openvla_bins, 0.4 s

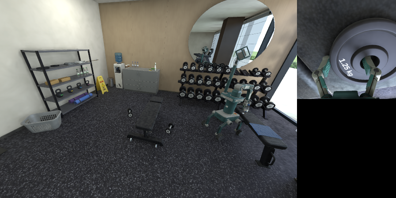R 2090 221 2391, -4 90 44, 50 -37 78, 55. Base. Camera 1642, 3 -90 -44

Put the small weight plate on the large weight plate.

128 127 127 128 128 127 151 128 128 128
